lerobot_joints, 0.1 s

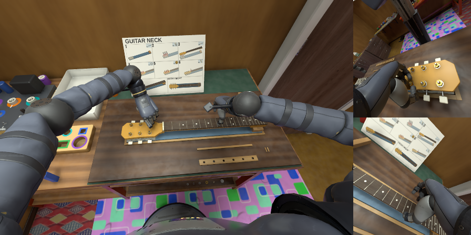R joints 49 63 -69 126 32 -72 71, 477 -244 969, 0 1 -100, 100 -8 0, 38, tips 15 10 124, 15 83 126, 6 44 74, -10 40 66, -21 39 59. L joints 73 9 -92 46 113 -95 -121, 524 59 916, -2 0 -100, 92 39 -2, 10, tips 18 -29 106, 18 -64 108, 7 -44 72, -10 -41 61, -21 -39 58. Torso joints 789. Base. Head -9 54. Camera 123 -12 1492, 58 -9 -81, -16 -99 0
{"right_j1.pos": 49.4, "right_j2.pos": 63.0, "right_j3.pos": -69.2, "right_j4.pos": 125.7, "right_j5.pos": 32.0, "right_j6.pos": -72.4, "right_j7.pos": 70.8, "right_grip.pos": 40, "right_thumb_x.pos": 15.1, "right_thumb_y.pos": 10.4, "right_thumb_z.pos": 124.1, "right_index_x.pos": 14.6, "right_index_y.pos": 83.3, "right_index_z.pos": 125.5, "right_middle_x.pos": 6.4, "right_middle_y.pos": 43.6, "right_middle_z.pos": 73.9, "right_ring_x.pos": -9.7, "right_ring_y.pos": 40.2, "right_ring_z.pos": 66.0, "right_little_x.pos": -21.2, "right_little_y.pos": 39.2, "right_little_z.pos": 59.2, "left_j1.pos": 72.8, "left_j2.pos": 9.1, "left_j3.pos": -91.9, "left_j4.pos": 46.2, "left_j5.pos": 113.5, "left_j6.pos": -95.1, "left_j7.pos": -121.5, "left_grip.pos": 10, "left_thumb_x.pos": 17.7, "left_thumb_y.pos": -29.4, "left_thumb_z.pos": 106.3, "left_index_x.pos": 17.5, "left_index_y.pos": -64.3, "left_index_z.pos": 107.8, "left_middle_x.pos": 6.7, "left_middle_y.pos": -44.0, "left_middle_z.pos": 71.8, "left_ring_x.pos": -9.8, "left_ring_y.pos": -40.9, "left_ring_z.pos": 61.2, "left_little_x.pos": -21.4, "left_little_y.pos": -39.5, "left_little_z.pos": 57.8, "t1.pos": 788.6, "forward.pos": 0.0, "left.pos": 0.0, "turn_left.pos": 0.0, "pan.pos": -9.0, "tilt.pos": 54.0}

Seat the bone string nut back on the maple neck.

{"right_j1.pos": 49.4, "right_j2.pos": 63.0, "right_j3.pos": -69.2, "right_j4.pos": 125.7, "right_j5.pos": 32.0, "right_j6.pos": -72.3, "right_j7.pos": 70.7, "right_grip.pos": 40, "right_thumb_x.pos": 15.1, "right_thumb_y.pos": 10.5, "right_thumb_z.pos": 124.1, "right_index_x.pos": 14.7, "right_index_y.pos": 84.0, "right_index_z.pos": 125.5, "right_middle_x.pos": 6.4, "right_middle_y.pos": 43.6, "right_middle_z.pos": 73.8, "right_ring_x.pos": -9.8, "right_ring_y.pos": 40.2, "right_ring_z.pos": 66.0, "right_little_x.pos": -21.4, "right_little_y.pos": 39.6, "right_little_z.pos": 58.8, "left_j1.pos": 71.1, "left_j2.pos": 13.5, "left_j3.pos": -89.4, "left_j4.pos": 52.4, "left_j5.pos": 114.9, "left_j6.pos": -86.3, "left_j7.pos": -108.5, "left_grip.pos": 10, "left_thumb_x.pos": 17.4, "left_thumb_y.pos": -29.3, "left_thumb_z.pos": 106.3, "left_index_x.pos": 17.6, "left_index_y.pos": -64.2, "left_index_z.pos": 108.1, "left_middle_x.pos": 6.6, "left_middle_y.pos": -43.8, "left_middle_z.pos": 73.5, "left_ring_x.pos": -9.8, "left_ring_y.pos": -38.9, "left_ring_z.pos": 63.9, "left_little_x.pos": -20.8, "left_little_y.pos": -39.0, "left_little_z.pos": 59.4, "t1.pos": 789.0, "forward.pos": 0.0, "left.pos": 0.0, "turn_left.pos": 0.0, "pan.pos": -9.0, "tilt.pos": 54.0}
